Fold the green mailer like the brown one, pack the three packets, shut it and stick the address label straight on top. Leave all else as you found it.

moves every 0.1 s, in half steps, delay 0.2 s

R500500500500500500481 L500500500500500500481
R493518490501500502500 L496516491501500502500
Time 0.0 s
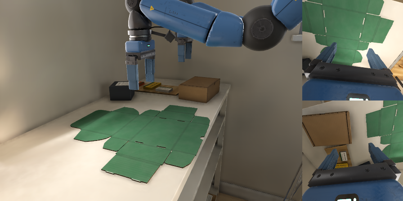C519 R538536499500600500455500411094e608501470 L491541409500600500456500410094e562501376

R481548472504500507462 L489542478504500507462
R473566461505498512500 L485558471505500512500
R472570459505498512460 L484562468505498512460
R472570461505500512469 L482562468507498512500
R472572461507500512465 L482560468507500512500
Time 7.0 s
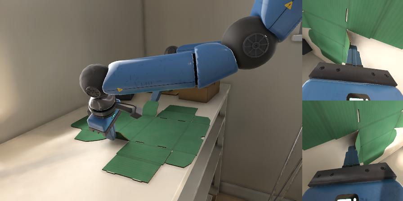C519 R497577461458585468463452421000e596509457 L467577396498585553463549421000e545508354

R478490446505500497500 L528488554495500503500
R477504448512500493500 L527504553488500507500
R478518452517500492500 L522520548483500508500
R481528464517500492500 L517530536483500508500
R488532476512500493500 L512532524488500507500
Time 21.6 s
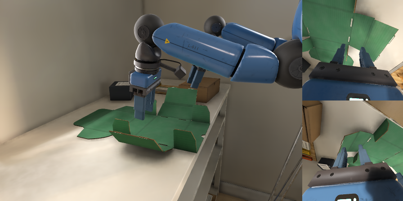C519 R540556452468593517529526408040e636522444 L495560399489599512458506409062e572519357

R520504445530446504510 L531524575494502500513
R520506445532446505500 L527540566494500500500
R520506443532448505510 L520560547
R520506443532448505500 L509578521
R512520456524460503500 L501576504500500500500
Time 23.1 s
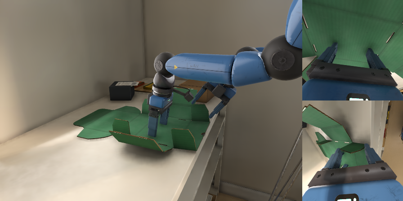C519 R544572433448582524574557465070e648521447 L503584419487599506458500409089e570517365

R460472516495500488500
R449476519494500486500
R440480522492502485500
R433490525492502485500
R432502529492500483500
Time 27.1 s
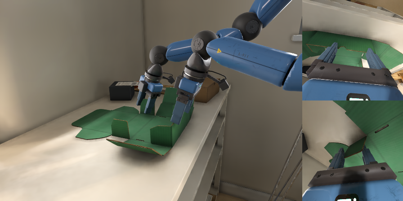C519 R489579456470594514555529422052e582501446 L520567406474596512457499410089e594522346

R495506503
R491508504
R491508504
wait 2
R499504498500498500500
R502504494500494500500
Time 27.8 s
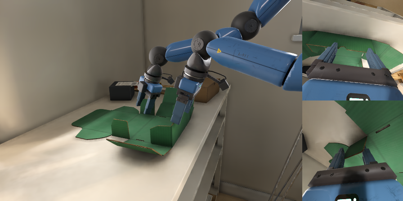C519 R488579456470594514555529422052e581500446 L520567406474596512457499410089e594522346

R502502494
R501498496
R507492496499500496500
R515482492
R522476488498500493497
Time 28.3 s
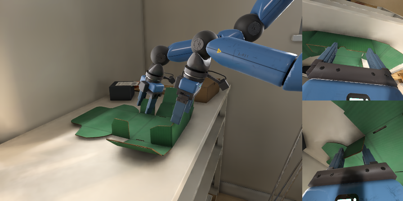C519 R491577454470595513557529423052e584503445 L520567406474596512457499410089e594522346

R527472485496498491500
R536474481494494486500
R545478480495488480500
R555490480496472472500
R560500479493458467500
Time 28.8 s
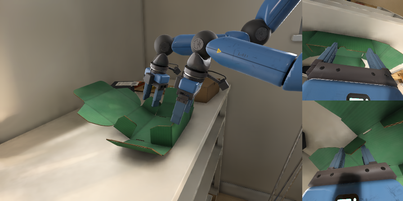C519 R499569450478597510563522426050e591507444 L520567406474596512457499410089e594522346

R559512481489448464500
R556520485489448466500
R553524482489464472500
R545522481492482483496
R522524488499492498500
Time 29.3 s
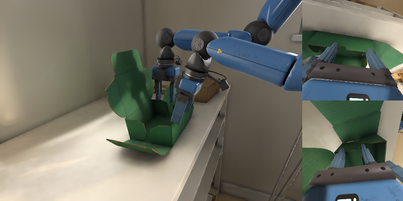C519 R514568445502600499590498456049e592508445 L520567406473596512457499410089e594522346

R507528496503496505500
R502526499501498502500
hold
hold
hold
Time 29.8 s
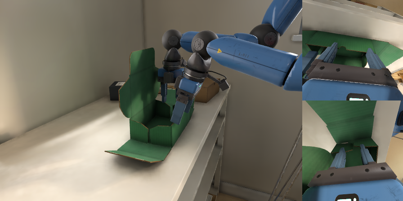C519 R517569444498600501591502459046e597511444 L520567406473596512457499410089e594522346

hold
L487480494
L474438480499500496497
L444444455502500501500
R499524502501500498503 L422482424502500501494
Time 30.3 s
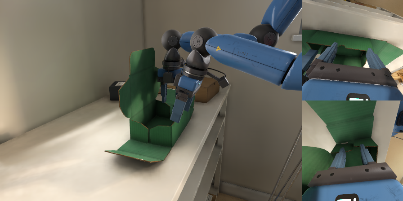C519 R517569444499600500591501460046e597511444 L518561404474596512457500410089e592522347

R500522500 L409504410502498501500
R500522500500500500505 L405510409501498502497
R502522501 L405512411501498504500
R502522501 L407512411501498504497
L409512410501498502500
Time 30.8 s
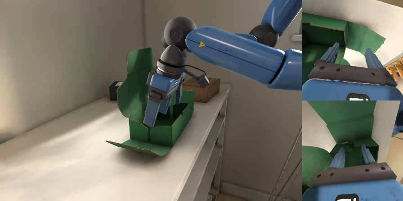C519 R517568444498600501591502460050e597511444 L495559381473595514458501409080e585521349

R502522501499502498500 L409514410501498502500
L412528413501498504500
L424548423501498502500
L450582449502498501500
L478602481504500499497
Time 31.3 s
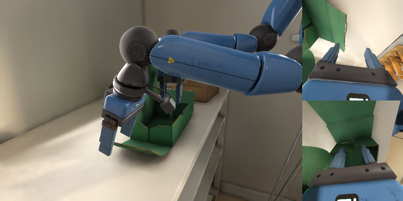C519 R517568444499600500591501459050e597511444 L473566357470594516459503409077e569519347

L506558524512500495500
L522494560522500489500
L530454571527500487500
L530442571529500487500
L530446577531500486500
